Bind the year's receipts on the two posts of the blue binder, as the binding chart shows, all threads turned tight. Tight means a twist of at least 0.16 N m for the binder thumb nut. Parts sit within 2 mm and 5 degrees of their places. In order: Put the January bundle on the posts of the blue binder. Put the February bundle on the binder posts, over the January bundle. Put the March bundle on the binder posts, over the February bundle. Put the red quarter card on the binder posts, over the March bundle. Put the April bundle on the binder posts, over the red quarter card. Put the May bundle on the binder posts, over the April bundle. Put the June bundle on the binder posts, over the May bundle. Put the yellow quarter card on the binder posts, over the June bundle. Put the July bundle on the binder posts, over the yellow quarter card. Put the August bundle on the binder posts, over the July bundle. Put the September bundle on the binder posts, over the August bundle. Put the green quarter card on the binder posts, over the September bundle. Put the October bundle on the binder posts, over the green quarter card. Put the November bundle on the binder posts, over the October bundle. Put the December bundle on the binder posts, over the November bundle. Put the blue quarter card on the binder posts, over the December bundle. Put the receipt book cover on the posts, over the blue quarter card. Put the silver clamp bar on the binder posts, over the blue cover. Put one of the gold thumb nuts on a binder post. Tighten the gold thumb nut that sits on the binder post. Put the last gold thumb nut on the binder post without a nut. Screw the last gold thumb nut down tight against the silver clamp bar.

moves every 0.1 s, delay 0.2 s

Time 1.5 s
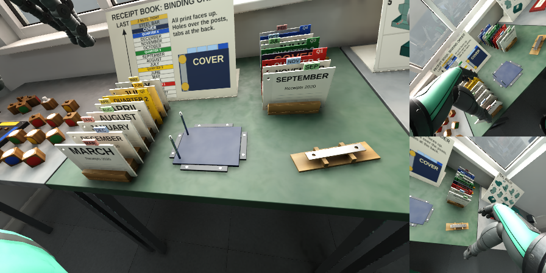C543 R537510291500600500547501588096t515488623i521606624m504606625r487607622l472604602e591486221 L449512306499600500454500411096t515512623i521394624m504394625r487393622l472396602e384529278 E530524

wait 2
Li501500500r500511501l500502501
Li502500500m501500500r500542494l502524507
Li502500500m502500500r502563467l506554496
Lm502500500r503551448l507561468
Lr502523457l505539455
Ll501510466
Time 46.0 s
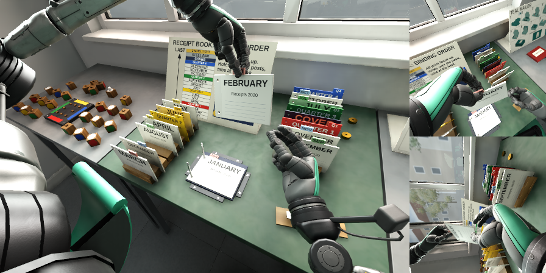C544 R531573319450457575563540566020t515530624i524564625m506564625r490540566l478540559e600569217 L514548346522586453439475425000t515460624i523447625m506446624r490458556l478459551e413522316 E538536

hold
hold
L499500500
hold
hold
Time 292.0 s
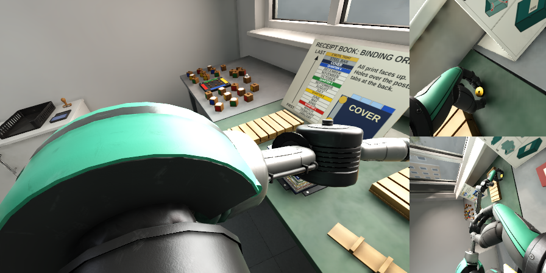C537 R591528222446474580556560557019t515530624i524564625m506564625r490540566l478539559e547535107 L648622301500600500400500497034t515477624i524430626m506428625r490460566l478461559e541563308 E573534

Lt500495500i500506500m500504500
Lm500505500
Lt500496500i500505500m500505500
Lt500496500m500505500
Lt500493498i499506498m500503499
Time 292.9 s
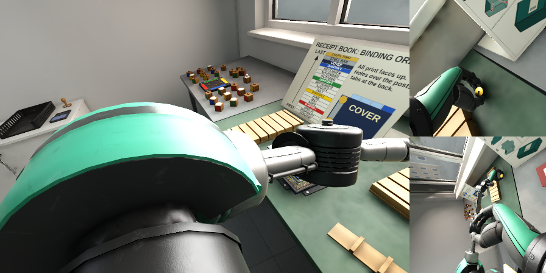C537 R591528222446474580556560557019t515530624i524564625m506564625r490540566l478539559e547535107 L648622301500600500400500496018t515469624i524437625m506436624r490460565l479461558e541563308 E573534

L495478498t502479492i498513496m500510496r500500497l500500498
L482480494t502482494i498512497m501508497r500500497l500500498
L468489490t502485495i498510497m501506498r500500497l500500498e476505534
L466497490t501488496i498509497m500505498l500499498
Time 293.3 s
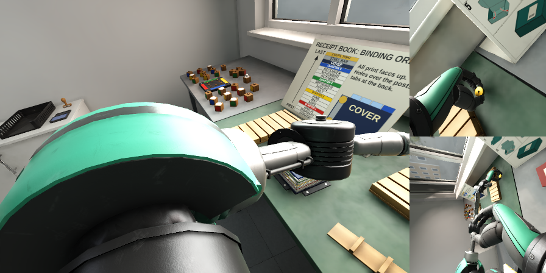C537 R591528222446474580556560557019t515530624i524564625m506564625r490540566l478539559e547535107 L647616300500600500400500497016t515468624i525437625m505437624r490460561l479460555e540562311 E573534

L474499491t501491498i498507498m500503499r500499497l500499498
L486501494t501493498i498505498m500502499l500499498
L495500498
Lr499499499l500499499
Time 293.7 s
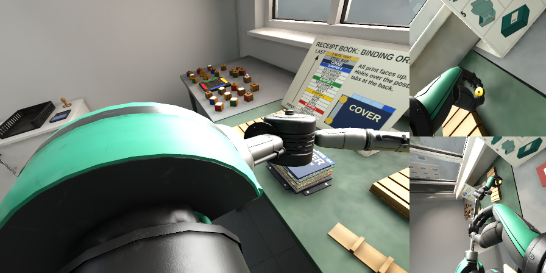C537 R591528222446474580556560557019t515530624i524564625m506564625r490540566l478539559e547535107 L635614296501600501400501496018t515470624i524437626m506437625r491459558l479459552e531565322 E573534

Lt501490498i499506499m500503499
L500499500t502486496i499509498m500505498r499498499
R499496500e499498500 L500495499t502485496m500506498e499499498
R499490499e499493500 L500489499t502487496m500505498e498497494
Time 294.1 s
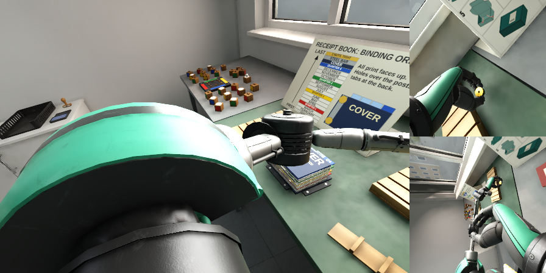C537 R591528222446474580556560557019t515530624i524564625m506564625r490540566l478539559e547535107 L634614296500600501400500497018t515470624i524437625m506437625r490459557l478458551e530565323 E573534

R498484499e498487500 L500483500500500499500t502489497i498507498e497492491
R498480500500500499500e498481501 L500479500t502490497m500503499e496486489
R498476500e499479501 L499475499t501491498i498506498e497482489
R499472500e499479501 L499472499t501492498e497481490
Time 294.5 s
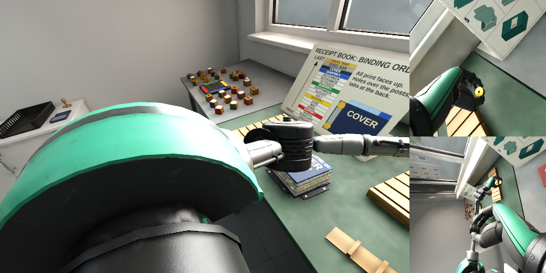C537 R593528223446475580556560557019t515530624i524564625m506564625r490540566l478539559e548537108 L636613297501600500400501497018t515469624i524437626m506437624r490457556l478458551e531568322 E573534

R500476500e499481501 L500475500m500502499e498481490
R500479500e499481501 L500479500i499506498e498480491
R500480500e499481501 L500480499e498480491
R500480500e499481501 L500480500e498480492
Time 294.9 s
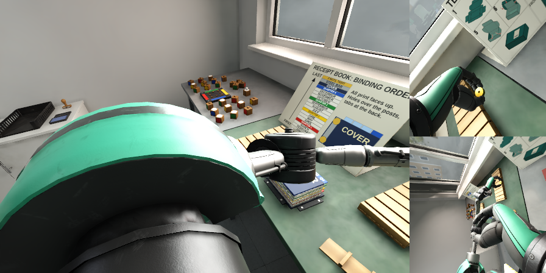C536 R597527224446475580557560557019t515530624i524564625m506564625r490540566l478539559e552539109 L641613298501600500400501497018t515470624i524437626m506437625r490457556l478458551e535570319 E573534

R500481500e499483501 L500481500t501490497m500503499e498481492
R500483500e499484501 L500482500i499507498e498481492
R500481500e499483501 L500481500t501489497e498480492
R500480500501500500500e499482501 L499481500m500504499e498479492
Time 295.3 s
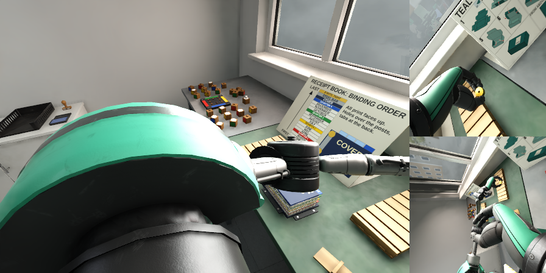C536 R601528225446475580557560557019t515530624i524564625m506564625r490540566l478539559e555540111 L645614299501600500400501497018t515470624i524437626m506437624r490457556l478458551e538571316 E573534

R500478500e499481501 L499479500t501488497i498508498e498478492
R500478500e499481501 L500478500e499478492
R500479501e500482501 L500479499e499479492
R500480501e500483502 L500480500t502489497e499479493
